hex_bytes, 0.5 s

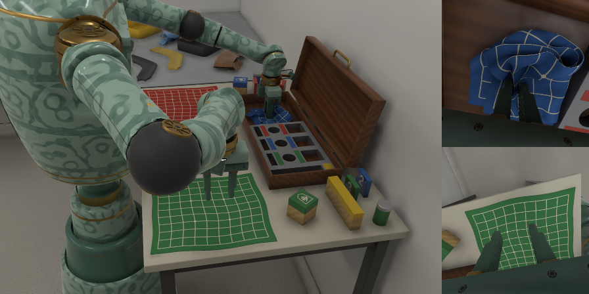R 6 584 682, 0 100 0, -99 0 -17, 41. L 180 714 1271, 0 100 0, 18 0 -98, 12. Base. Camera 1537, 1 56 83, 100 -1 0

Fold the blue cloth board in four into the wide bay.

800800800800800800A138008018008117FF801F2F800800800
